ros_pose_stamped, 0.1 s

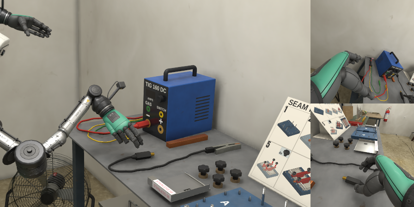R 651 -377 72, 54 -5 -84, 4 -100 9, 45, tips 15 17 124, 24 77 126, 6 77 125, -10 40 66, -22 39 60. L 410 185 380, 49 -72 -49, -83 -56 -2, 96, tips 15 12 123, 21 -106 124, 4 -106 125, -13 -107 122, -28 -104 102. Base. Camera 143 -1715 663, 38 88 -30, 92 -39 4
right_pose: {position: {x: 0.6509, y: -0.3773, z: 0.0719}, orientation: {x: 0.959, y: 0.030, z: 0.279, w: 0.037}}
right_gripper: {position: 0.0452}
right_thumb: {thumb_x: 0.0151, thumb_y: 0.0167, thumb_z: 0.1243}
right_index: {index_x: 0.0239, index_y: 0.0769, index_z: 0.1255}
right_middle: {middle_x: 0.0060, middle_y: 0.0769, middle_z: 0.1255}
right_ring: {ring_x: -0.0102, ring_y: 0.0405, ring_z: 0.0658}
right_little: {little_x: -0.0218, little_y: 0.0393, little_z: 0.0595}
left_pose: {position: {x: 0.4100, y: 0.1849, z: 0.3798}, orientation: {x: 0.760, y: -0.410, z: 0.448, w: 0.231}}
left_gripper: {position: 0.0960}
left_thumb: {thumb_x: 0.0150, thumb_y: 0.0120, thumb_z: 0.1231}
left_index: {index_x: 0.0211, index_y: -0.1056, index_z: 0.1242}
left_middle: {middle_x: 0.0040, middle_y: -0.1062, middle_z: 0.1253}
left_ring: {ring_x: -0.0126, ring_y: -0.1069, ring_z: 0.1215}
left_little: {little_x: -0.0281, little_y: -0.1044, little_z: 0.1022}
base: {forward: 0.0000, left: 0.0000, turn_left: 0.000}

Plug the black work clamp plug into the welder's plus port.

right_pose: {position: {x: 0.6502, y: -0.3813, z: 0.0565}, orientation: {x: 0.959, y: 0.029, z: 0.279, w: 0.038}}
right_gripper: {position: 0.0456}
right_thumb: {thumb_x: 0.0144, thumb_y: 0.0168, thumb_z: 0.1245}
right_middle: {middle_x: 0.0063, middle_y: 0.0774, middle_z: 0.1254}
right_ring: {ring_x: -0.0102, ring_y: 0.0400, ring_z: 0.0662}
right_little: {little_x: -0.0215, little_y: 0.0394, little_z: 0.0595}
left_pose: {position: {x: 0.4102, y: 0.1853, z: 0.3797}, orientation: {x: 0.760, y: -0.410, z: 0.448, w: 0.231}}
base: {forward: 0.0001, left: 0.0001, turn_left: 0.000}
